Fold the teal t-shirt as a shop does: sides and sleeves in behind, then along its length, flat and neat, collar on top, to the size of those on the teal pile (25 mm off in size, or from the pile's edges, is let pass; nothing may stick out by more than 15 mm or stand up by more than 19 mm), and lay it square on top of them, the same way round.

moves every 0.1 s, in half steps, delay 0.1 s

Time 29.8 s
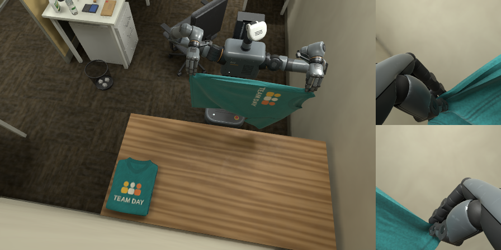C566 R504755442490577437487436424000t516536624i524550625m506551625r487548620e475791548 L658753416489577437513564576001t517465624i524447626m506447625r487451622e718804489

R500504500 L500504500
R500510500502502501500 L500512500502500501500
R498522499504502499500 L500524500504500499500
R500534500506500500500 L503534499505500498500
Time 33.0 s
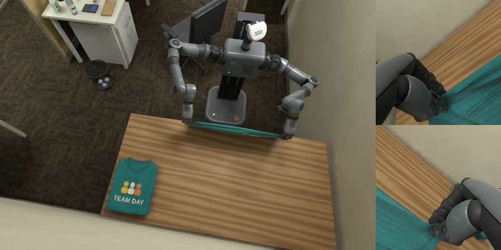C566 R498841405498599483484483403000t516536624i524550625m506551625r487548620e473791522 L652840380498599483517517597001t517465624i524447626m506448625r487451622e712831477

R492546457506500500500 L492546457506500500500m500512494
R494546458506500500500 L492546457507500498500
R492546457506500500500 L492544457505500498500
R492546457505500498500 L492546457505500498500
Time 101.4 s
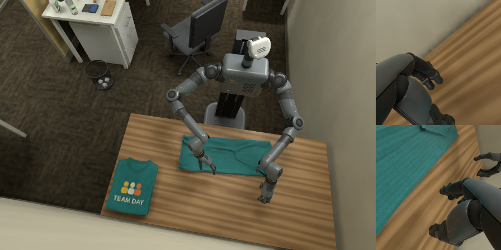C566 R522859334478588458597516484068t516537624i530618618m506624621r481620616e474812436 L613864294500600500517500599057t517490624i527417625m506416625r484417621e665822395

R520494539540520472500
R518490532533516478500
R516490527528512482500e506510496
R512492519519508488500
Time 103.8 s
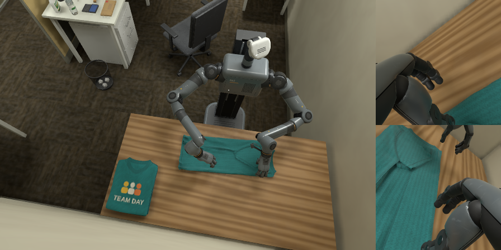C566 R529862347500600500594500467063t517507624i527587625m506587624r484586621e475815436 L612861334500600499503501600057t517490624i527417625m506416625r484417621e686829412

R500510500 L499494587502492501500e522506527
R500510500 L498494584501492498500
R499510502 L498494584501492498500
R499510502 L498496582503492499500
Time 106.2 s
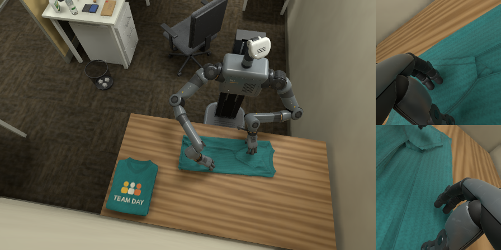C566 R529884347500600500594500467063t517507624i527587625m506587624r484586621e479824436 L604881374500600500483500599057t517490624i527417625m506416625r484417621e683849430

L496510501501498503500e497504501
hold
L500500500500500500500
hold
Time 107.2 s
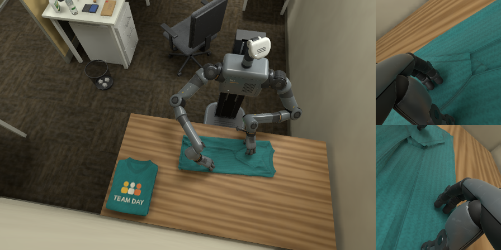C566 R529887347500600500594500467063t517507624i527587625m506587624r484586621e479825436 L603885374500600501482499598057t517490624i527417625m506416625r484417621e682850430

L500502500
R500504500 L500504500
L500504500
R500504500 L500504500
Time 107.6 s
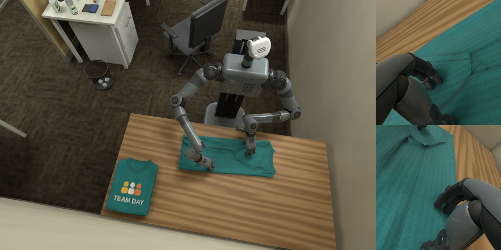C566 R529888347500600500594500467063t517507624i527587625m506587624r484586621e480826436 L603885374500600501482499598057t517490624i527417625m506416625r484417621e682851430

hold
L500502500
R500502500 L500504500
Ri500499500
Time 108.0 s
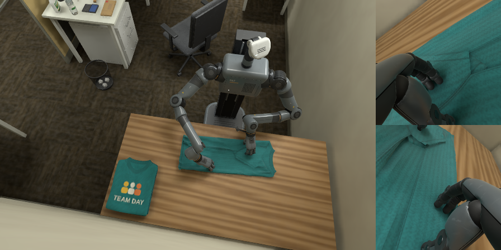C566 R529888347500600500594500467063t517507624i527587625m506587624r484586621e480826436 L603886374500600500482499598057t517490624i527417625m506416625r484417621e682851431

hold
Rm500499501
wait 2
Ri500499499
L500502500
R500504500t499500500 L500504500
L500504500
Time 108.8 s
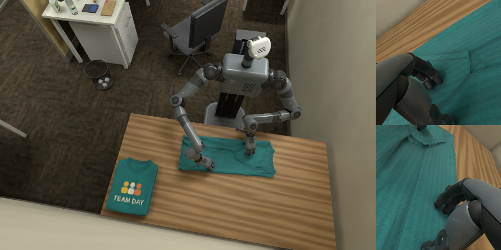C566 R529888347500600500594500467062t517507624i527585624m506586625r484586621e480826436 L603886374500600500482500598057t517490624i527417625m506416625r484417621e683851431

Ri500501500m500500499 L500504500
R500504500502500501500i500501501 L500504500
R497504501502502501500 L499504497500502500500m500501500
R497502503502504501500 L499504496500504500500
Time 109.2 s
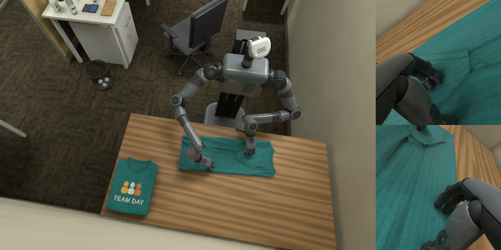C566 R529888347500600500594500467063t516507624i527586624m506586624r484586621e480826436 L603887374500600500482500598057t517490624i527417625m506416625r484417621e683851431

R493504508502506501500 L501504490500506500500i500499500
R492504512500510500500t501499500 L502502484500510500500
R488504515500514500500m500500501 L500502477500514500500
R487504519502516501500 L501504473500516500500m500498501
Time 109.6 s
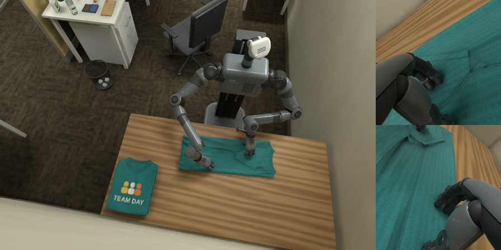C566 R528888349500600500593500462063t516507624i527587625m506587624r484586621e478826438 L603887373500600500486500599056t517490624i527417625m506418624r484417621e684850431

R486504521502518501500i500499500 L500504470500518500500
R488506521500520500500m500499500 L501502468500518500500
R488506523500520500500 L501504468502518501500
R488506523502518501500m500498500 L499504468502520501500i500498499m500498500
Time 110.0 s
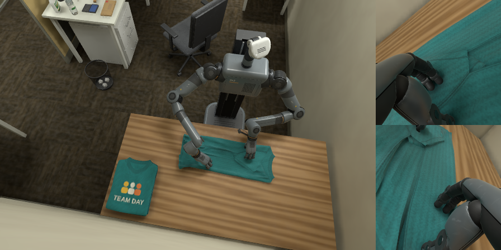C566 R526888353500600500587500450064t517507624i527586625m506587625r484586621e474825444 L603887367500600499499501600056t517490624i527417625m506417625r484417621e686847428

R490506522502518501500 L496502469500520500500m500497500
R490506522502520501500t501500500 L497502467500518500500
R491506525502520501500 L497502467500518500500
R493506525502520501500m500498500 L494504468500520500500i500499501m500497501
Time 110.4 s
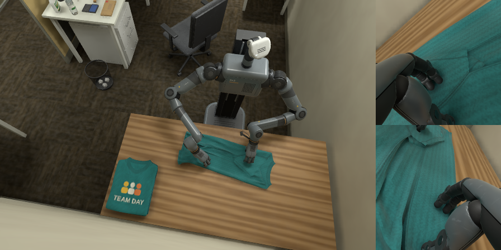C566 R524888357500600500579500439063t517507624i527586625m506587625r484586621e470824451 L602887360500600500513500599057t517490624i527416624m506417624r484417621e687843426

R494506523502520501500 L494504470500520500500
R496506522502518501500t501499500 L494502470500518500500
R496506522502518501500i500499499 L492504468502518501500t500500499
R498506525502520501500 L492504468502518501500
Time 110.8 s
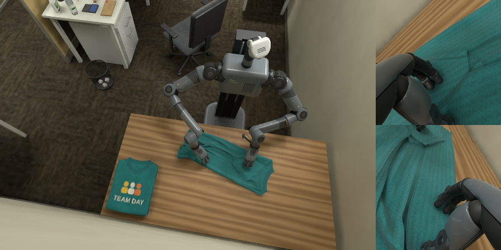C566 R523888362500600500570500428063t517507624i527586625m506587625r484586621e467823457 L601887354500600499527501596057t517490624i527416625m506416625r484417621e687841422

R498506525502520501500 L492504469500518500500
R499506521502518501500 L491504471500518500500t500501500
R500506513 L493504483
R500506506i500500501 L498504493i500500499
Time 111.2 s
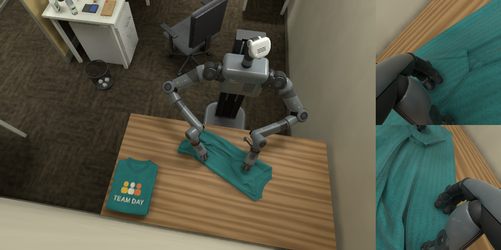C566 R523888367500600500559500419063t517507623i527586624m506586625r484586621e466823463 L599887348500600499540501592057t517490623i527416625m506416625r484417621e686838419

Rt500499500 Li500500499
Li500499500
Li500500501
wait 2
R499500502 Lm500498500
R499490502t499500500
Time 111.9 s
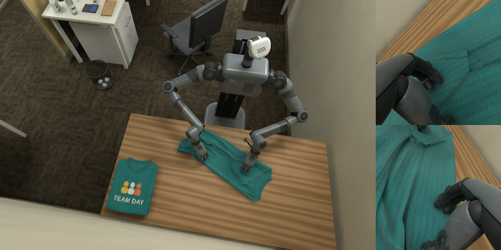C566 R523888367500600500558500419063t517507624i527586625m506586625r484586621e466823463 L599887347500600499541501591058t517490623i527416625m506416625r484417621e685838418

R501474503502498501500
R501458503502496501500
R502452507500492500500m500501500
R502456511500488500500
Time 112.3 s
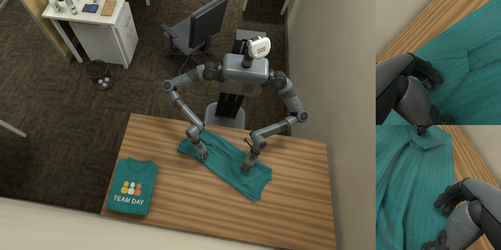C566 R523883368500600501559501419062t516507623i527586625m506585625r484586621e465820463 L599887347500600499541501591058t517490623i527417625m506416624r484417621e685838418

R504468518500484500500
R508476526501480498500
R510480538501474498500
R512484544500470500500
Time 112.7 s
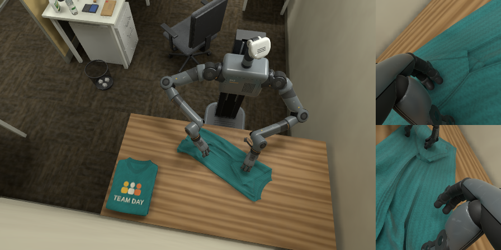C566 R524875372500600500568500427063t516507623i527586625m506586625r484586621e462814465 L599887347500600499541501591058t517490623i527417625m506416624r484417621e685838418

R512488549500468500500
R514490551502468501500 Li500499499m500498501
R514492551502468501500
R514496550503468499500
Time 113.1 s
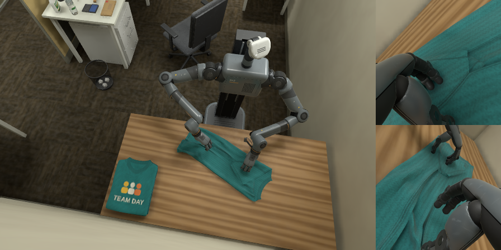C566 R526872383499600500583501445063t516507623i527586625m506586625r484586621e461808469 L599887347500600499541501591058t517490623i527417625m506416624r484417621e685838418

R511500546501470498500
R512502544500472500500
R513502543502472501500
R511502540502472501500 Li500500501
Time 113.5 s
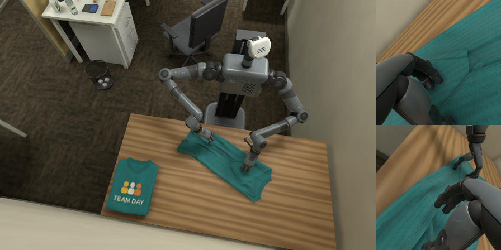C566 R529872393500600500594500465063t516507623i527586625m506586625r484586621e460804473 L599887347500600499541501591058t517490623i527416624m506417625r484417621e685838418

R509504535500476500500
R509506529501482498500
R506504519503488499500
R502504511502492501500
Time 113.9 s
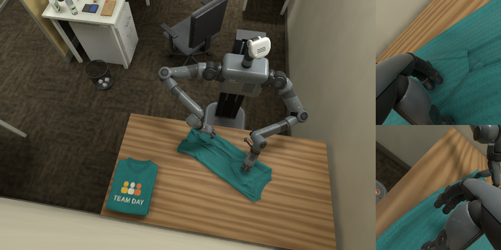C566 R531872401500600500598500483063t516507623i527586625m506586625r484586621e460803474 L599887347500600499541501591058t517490623i527417625m506416625r484417621e685838418

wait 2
R500500500
Lm500497500
hold
R500508500
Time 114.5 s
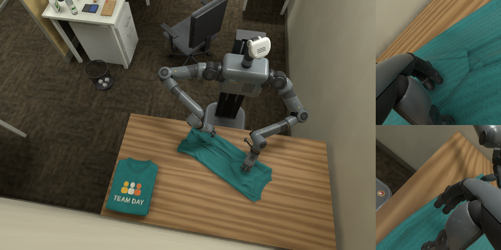C566 R531873403499600501599501486063t516507623i527586625m506586625r484586621e460803474 L599887347500600499541501591058t517490623i527417625m506416625r484417621e685838418

R498518499
R498532499500502500500
R498540499
R496542499498502499500
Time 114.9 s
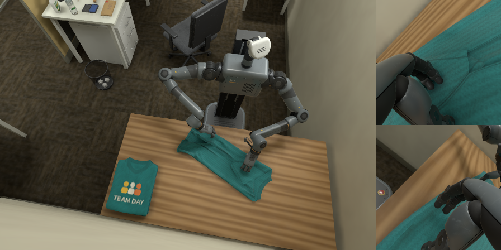C566 R531878403499600501599501485063t516507623i527586625m506586625r484586621e460805474 L599887347500600499541501591058t517490623i527417625m506416624r484417621e685838418

R497542501498504499500 Lm500498501
R497536501 Li500500499
R498526499
R498514499
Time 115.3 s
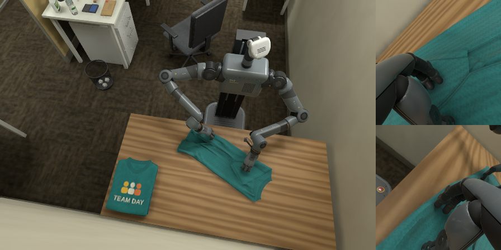C566 R531886403500600500599500484063t516507623i527586625m506586625r484586621e460810475 L599887347500600499541501591058t517490623i527417624m506416625r484417621e685838418

hold
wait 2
Lm500498500
R500502500 Li500500501
R500504500
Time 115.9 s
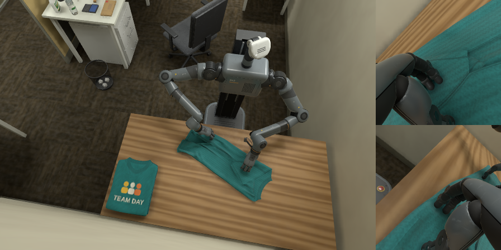C566 R530887403500600500599500484063t516507623i527586625m506586625r484586621e461811475 L599887347500600499541501591058t517490623i527417624m506416625r484417621e685838418

hold
R500504500
hold
R501504498
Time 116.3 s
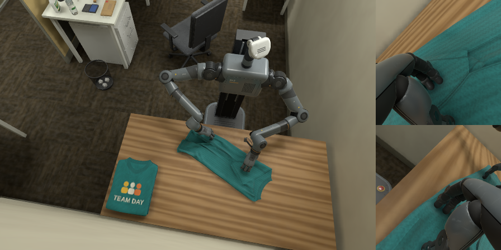C566 R530888403500600500599500484063t516507623i527586625m506586625r484586621e461811475 L599887347500600499541501591058t517490623i527417625m506416624r484417621e685838418

R501504498
Rt501500500
Ri500501500
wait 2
Rt500501500m500501500
Lm500499501
hold
R500504500
L501504498
R502502501500502500500i500500499 L499504496500502500500
R506502502500506500500 L497504490500504500500
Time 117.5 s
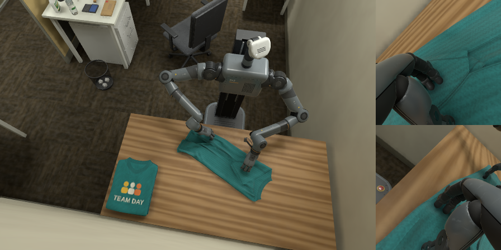C566 R531888403500600500599500483063t517507623i527586625m506586624r484586621e461811474 L599887347500600499542501591057t517490623i527417625m506417625r484417621e685838418

R511504504500508500500 L496504486503508499500
R517504506500512500500i500501500 L494504481503510499500i500499499
R521502507502514501500 L492504476500512500500m500497500
R523502508502516501500t501501501i500501501 L488504473500514500500
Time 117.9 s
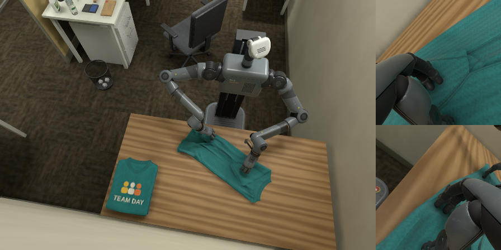C566 R533888404500600500597500476063t516507623i527586624m506586624r484586621e461811476 L598887343500600499547501588057t517491623i527417624m506417625r484417621e684837416

R527504507500518500500 L487504470503516499500
R527504507500518500500 L487504472503516499500
R527504507500518500500t501500500r500499500 L486504474500516500500t500499501i500499501
R530504506500518500500t501504500i500497500m500499500r501494500 L485504471500516500500m500497501
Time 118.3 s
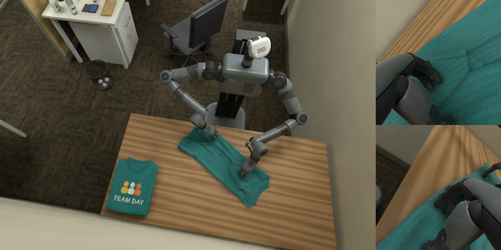C566 R539888406500600500593500464063t517507624i527586625m506586624r484586621e461813477 L595887337500600500557500582057t517491623i527417624m506417624r484417621e681835412

R530504506500518500500t501510499i500494500m500497500 L485504471500516500500
R530504504502518501500t501515499i499492500m500496500 L484504473500516500500
R532504505502520501500t500511499m500496500r500496500 L483504475500516500500
R532504505500518500500i500495499m500495500r501494500 L485504476503516499500t500501499
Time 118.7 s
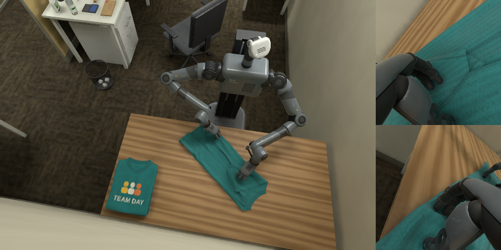C566 R545888407500600500588500452048t517517623i526579625m506582624r484580621e462818479 L592887332500600499567501575057t517490624i527416625m506416625r484417621e678833407

R535504504501516498500i500496500m500495500r501492500 L485504478503516499500
R533504503501518498500t500501500m500496500 L483504477500516500500t499501499
R531504502500518500500t500499500r500495500 L483504477500516500500
R532504501502518501500i500499500m500498500r500496500 L482504479500516500500t499500500
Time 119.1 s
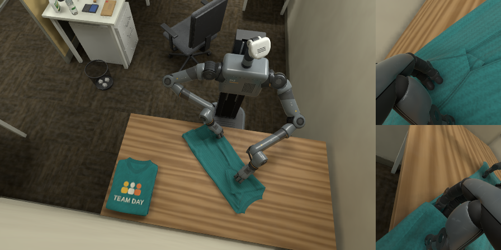C566 R552887407501600500580499440039t516520623i526574625m506576624r485572621e465827480 L588887327500600500575500566058t517490623i527416625m506416625r484417621e673831403

R534504499502518501500 L480504478501516498500
R534504499500520500500 L482504479501514498500
R532504499500520500500 L481504481500514500500
R533504497500518500500 L481504483500516500500m500497500
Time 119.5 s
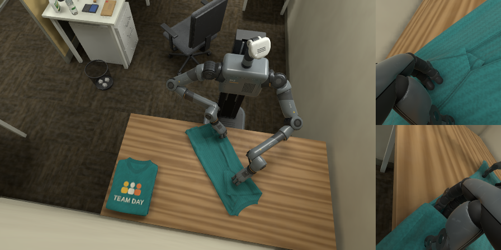C566 R558887407501600500571499430040t516518623i526573624m506574624r485569621e471838481 L585886322500600500582500557058t516490623i527416625m506416625r484417621e667829399

R534504495501518503500 L481504483501516498500
R534504495501518503500 L481504483501516498500
R534504495500518500500 L480504484501516498500
R534504493500518500500 L480504484500516500500
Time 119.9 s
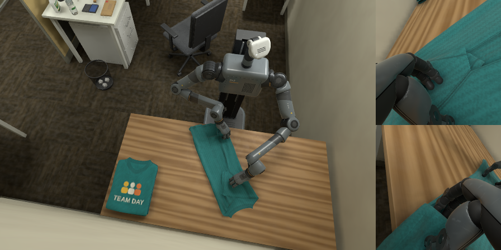C566 R565887406500600500561500421039t516518623i526573624m506574624r485569621e479848479 L580887319500600500588500547058t516490623i527416625m506416624r484417621e660827396

R536504494500518500500t501500500 L480504484500516500500
R535504491500518500500 L479504486501516498500
R535504491502518501500 L479504488501516498500t500500501m500498501
R536504489502518501500 L479504488501516498500
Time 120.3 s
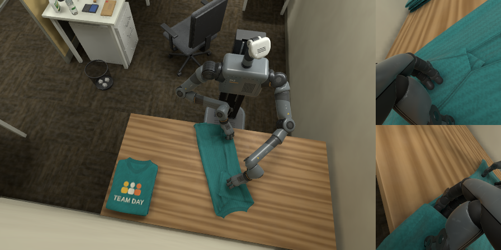C566 R572887404500600499550499413040t516517623i526573624m506574624r485569621e487856477 L576886316500600500593500536058t516490623i527417625m506416624r484417621e652826393

R536504489500518500500 L481504489501516498500i500499499
R536504489500518500500 L480504491500514500500
R534504487500518500500 L479504493500514500500
R534504487500518500500 L480504491501516498500i500499500
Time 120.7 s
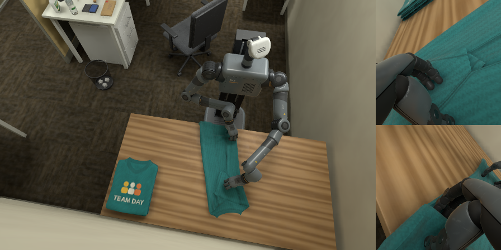C566 R580887402500600499538499407040t517517623i526573624m506574624r485569621e497862474 L572887314500600500597500525057t516490624i527417624m506416625r484417621e643824391

R534502487502518501500 L479502493501516498500t501499499
R531502485502516501500 L480504495501514498500
R526504488500514500500i500501500 L485504495501512498500i500499501
R520504490500510500500 L489504496501510498500
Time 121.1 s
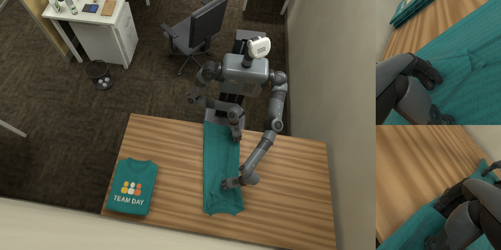C566 R586887399500600500526500403040t517517623i526573624m506574624r485569621e507866470 L568887312500600500599500514057t517490623i527416624m506417625r484417621e631820391

R513504494501506498500 L492504499
R508504496 L495504502501502498500t499501500
R504504499500502500500
L499504502
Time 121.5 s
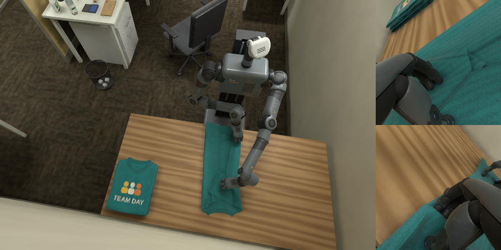C566 R589887398501600500522499402041t517517623i526574624m506574624r485569621e511867469 L567886312500600500599500511057t517490623i527416625m506416625r484417621e619815392

hold
hold
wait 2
Rt500499501i500501501m500501501r500501500
Rt500495501i501506501m500506501r499508501 Li500500499
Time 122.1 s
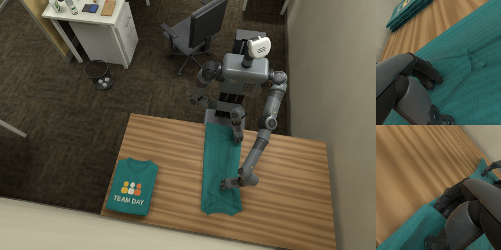C566 R589887398500600499521499402041t517517623i526574624m506574624r485569621e511868469 L567886312500600500599500511057t517490623i527416625m506416625r484417621e619815392

Rt500489501i501513501m500512501r499513501
R500504500t500488500i501514500m500513500r498517500
Rt500489499i501512499m500511499 Lm500498500
Rt500493499i501508499m500508500r499508499 Li500500501
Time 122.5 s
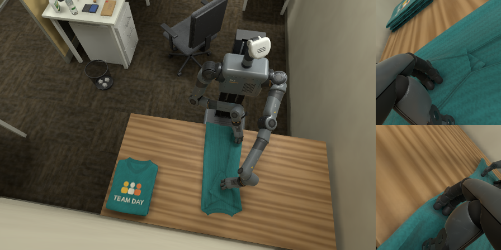C566 R589887398500600499521499402059t516509624i527584625m506585625r484582622e511868469 L567886312500600500599500511057t517490623i527416624m506416625r484417621e619815392

Rt501495499i501506499r500503499
Rm500504500
Ri500502500
Rt500499500m500502500
